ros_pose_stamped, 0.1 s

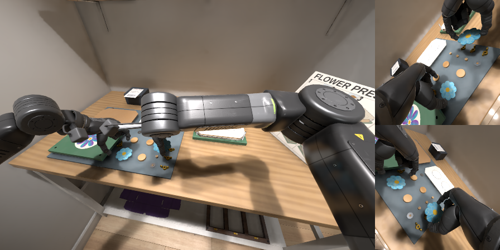R 466 88 102, 1 1 -100, 98 22 1, 38, tips 15 10 124, 15 81 126, 6 45 65, -10 42 58, -22 41 52. L 487 257 76, 1 0 -100, -84 54 -1, 43, tips 15 -7 125, 15 -86 126, 6 -44 74, -10 -40 66, -22 -39 59. Base. Head 0 30. Camera 181 1 433, 76 0 -65, 0 -100 0
right_pose: {position: {x: 0.4662, y: 0.0881, z: 0.1019}, orientation: {x: 0.626, y: 0.780, z: 0.005, w: 0.002}}
right_gripper: {position: 0.0377}
right_thumb: {thumb_x: 0.0154, thumb_y: 0.0104, thumb_z: 0.1245}
right_index: {index_x: 0.0151, index_y: 0.0814, index_z: 0.1255}
right_middle: {middle_x: 0.0062, middle_y: 0.0447, middle_z: 0.0646}
right_ring: {ring_x: -0.0098, ring_y: 0.0421, ring_z: 0.0576}
right_little: {little_x: -0.0217, little_y: 0.0407, little_z: 0.0524}
left_pose: {position: {x: 0.4869, y: 0.2569, z: 0.0762}, orientation: {x: -0.481, y: 0.877, z: -0.004, w: 0.003}}
left_gripper: {position: 0.0427}
left_thumb: {thumb_x: 0.0148, thumb_y: -0.0072, thumb_z: 0.1245}
left_index: {index_x: 0.0151, index_y: -0.0864, index_z: 0.1256}
left_middle: {middle_x: 0.0061, middle_y: -0.0436, middle_z: 0.0740}
left_ring: {ring_x: -0.0097, ring_y: -0.0404, ring_z: 0.0659}
left_little: {little_x: -0.0217, little_y: -0.0392, little_z: 0.0592}
base: {forward: 0.0000, left: 0.0000, turn_left: 0.000}
head: {pan: 0.001, tilt: 0.516}

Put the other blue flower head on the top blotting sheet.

right_pose: {position: {x: 0.4651, y: 0.0869, z: 0.1015}, orientation: {x: 0.626, y: 0.780, z: 0.004, w: 0.002}}
right_gripper: {position: 0.0223}
right_thumb: {thumb_x: 0.0151, thumb_y: 0.0173, thumb_z: 0.1241}
right_index: {index_x: 0.0151, index_y: 0.0748, index_z: 0.1251}
right_middle: {middle_x: 0.0062, middle_y: 0.0448, middle_z: 0.0647}
right_ring: {ring_x: -0.0099, ring_y: 0.0415, ring_z: 0.0580}
right_little: {little_x: -0.0214, little_y: 0.0407, little_z: 0.0524}
left_pose: {position: {x: 0.4858, y: 0.2552, z: 0.0578}, orientation: {x: -0.481, y: 0.877, z: -0.005, w: 0.002}}
left_thumb: {thumb_x: 0.0148, thumb_y: -0.0077, thumb_z: 0.1245}
left_index: {index_x: 0.0148, index_y: -0.0856, index_z: 0.1258}
left_middle: {middle_x: 0.0062, middle_y: -0.0436, middle_z: 0.0734}
left_ring: {ring_x: -0.0098, ring_y: -0.0404, ring_z: 0.0655}
left_little: {little_x: -0.0213, little_y: -0.0392, little_z: 0.0584}
base: {forward: -0.0001, left: 0.0001, turn_left: 0.000}
